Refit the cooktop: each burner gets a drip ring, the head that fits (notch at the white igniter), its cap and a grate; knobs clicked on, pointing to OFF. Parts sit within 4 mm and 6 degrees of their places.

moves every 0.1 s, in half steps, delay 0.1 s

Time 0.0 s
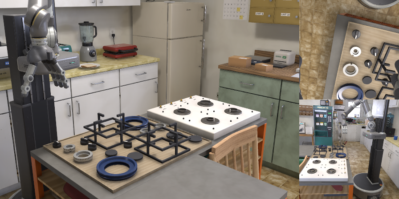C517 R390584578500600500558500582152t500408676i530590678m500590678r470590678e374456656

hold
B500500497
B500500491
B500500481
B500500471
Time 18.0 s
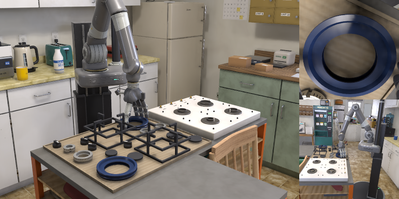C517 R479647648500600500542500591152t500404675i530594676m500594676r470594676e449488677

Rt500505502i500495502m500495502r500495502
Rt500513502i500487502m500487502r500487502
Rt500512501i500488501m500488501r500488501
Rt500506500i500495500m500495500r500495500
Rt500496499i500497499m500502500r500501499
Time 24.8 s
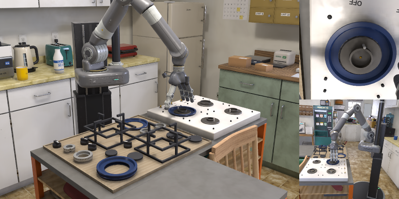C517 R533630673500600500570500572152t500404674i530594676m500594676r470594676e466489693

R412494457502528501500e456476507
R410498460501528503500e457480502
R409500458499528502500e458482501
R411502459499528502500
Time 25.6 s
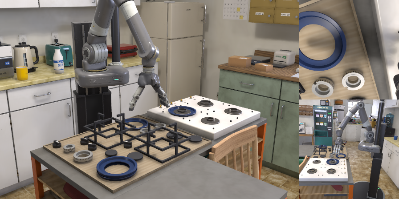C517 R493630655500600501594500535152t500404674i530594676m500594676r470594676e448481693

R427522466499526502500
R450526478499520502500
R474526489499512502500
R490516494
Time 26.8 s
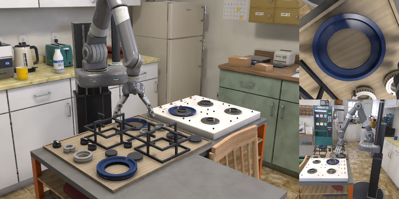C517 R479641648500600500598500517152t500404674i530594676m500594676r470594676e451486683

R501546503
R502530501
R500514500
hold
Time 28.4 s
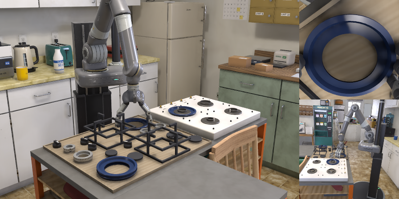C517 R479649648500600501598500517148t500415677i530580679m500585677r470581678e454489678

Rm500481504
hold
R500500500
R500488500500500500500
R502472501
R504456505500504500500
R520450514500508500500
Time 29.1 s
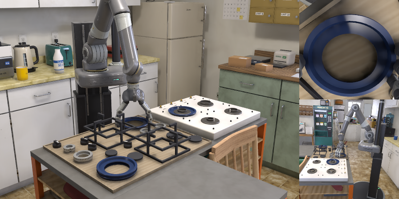C517 R479645649500600501599499517147t500415677i530579679m500585677r470580678e451486683

R542448527500512500500
R561454538500514500500
R575462549500518500500
R584470554500520500500
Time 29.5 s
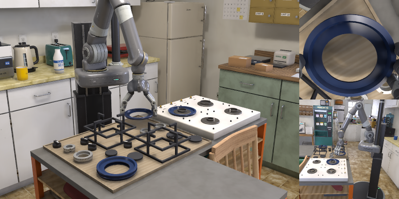C517 R489635655501600500600499507147t500414677i530579679m500585678r470580678e451482693

R587478556502518501500
R590484556502518501500e537506531
R587488556500518500500
R588490559500518500500
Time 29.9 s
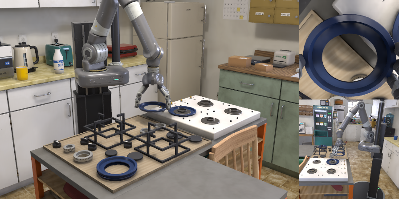C517 R509630667500600500600500492147t500414677i530579679m500585678r470580678e459483701

R588490559501518498500
R589492557501518498500t500523505i500492502m500480505
R589492557501518498500
R589494557499516497500
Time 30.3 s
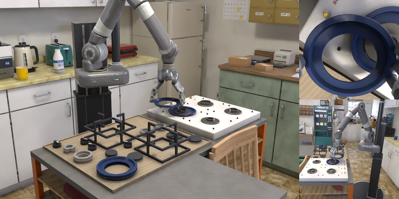C517 R529628680500600500597501478147t500414677i530579679m500585678r470580678e468487706

R589494557499516497500
R588494559500518500500
R588494559500518500500
R587496556501518498500e548532533
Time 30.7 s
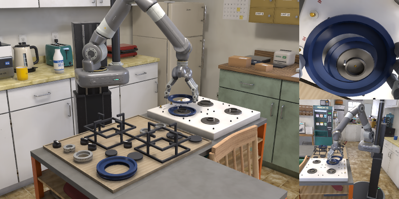C517 R549627693499600500593501464147t500414677i530579679m500585678r470580678e479493712

R587496556501518498500
R587500556501516498500
R586504555499516497500
R575508549499516497500
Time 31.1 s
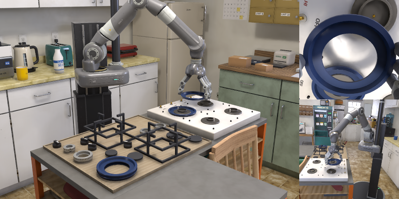C517 R568627706499600500588501452147t500414677i530579679m500585678r470580678e490502719

R563512542501514498500
R545518529501510498500
R528520516501506498500
R514516508499504497500
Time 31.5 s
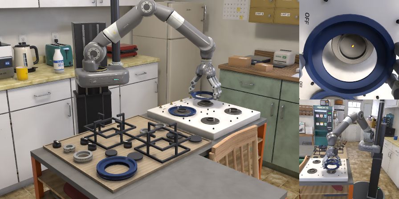C517 R581631714499600500582501443147t500414677i530579679m500585678r470580678e497511722

hold
hold
hold
hold
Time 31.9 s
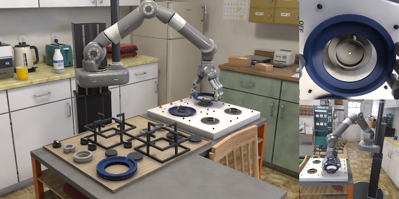C517 R582632714500600500582500442147t500414677i530579679m500585678r470580678e498511723

hold
R500516500
R501532498
R501538498t500522505m500479505r500488503
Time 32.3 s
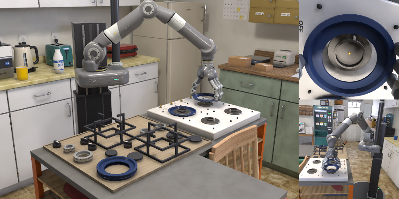C517 R582635714500600500582500443147t500414677i530579679m500585678r470580678e499513722

R498532499
R498518499
R498508499
R500506500
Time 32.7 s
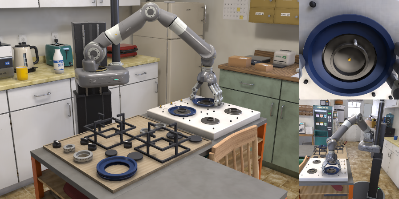C517 R582640714500600500582500443147t500414677i530578679m500585678r470580679e501515722

R499506502
R499504502
R500502500
R500502500
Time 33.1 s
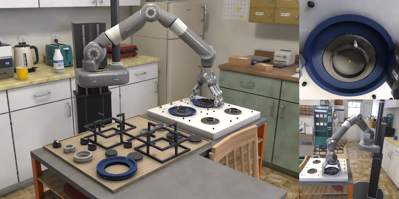C517 R582642714501600500582499442147t500414677i530578679m500584678r470580679e501516722

R499502502
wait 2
Rt500511503i500496501m500490503r500495502
R499500502t500499500i500499500m500500501r500500501
Rt500499500i500502500m500501500r500501500
R500500500t500498500i500503500m500502500r500502500
Rt500497500i500504500m500503500r500504500
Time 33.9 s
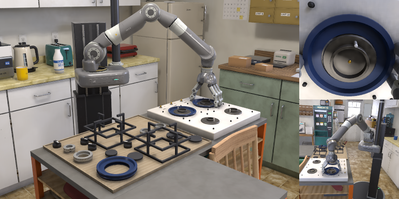C517 R582642714500600500582500442152t500411676i530580679m500586678r470581679e501516722

Rt500493498i500509499m500507498r500506499
Rt500492497i500511497m500506498r500510497
R499500497t500496499
Rt500498499i500505498r500506498
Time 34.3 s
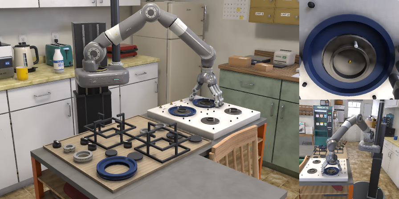C517 R582642714500600500582500443152t500405674i530590677m500593676r470590677e501516722

R499500497
hold
hold
R498480499
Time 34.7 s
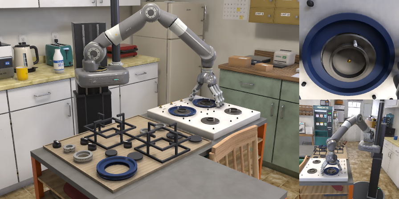C517 R582641714500600500582500443152t500404674i530593676m500594676r470594676e501516722

R499460497
R499432497
R498414499
R500404500
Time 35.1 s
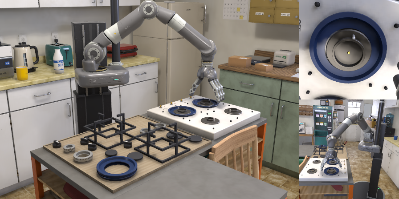C517 R582628713501600500582499443152t500404674i530593676m500594676r470594676e496509722

R500406500
R500426500
R500450500
R500476500
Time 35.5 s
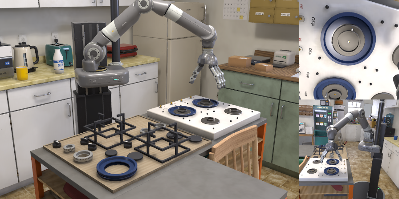C517 R582612714501600500582499442152t500404674i530593676m500594676r470594676e491503722

hold
hold
hold
hold
B500500502
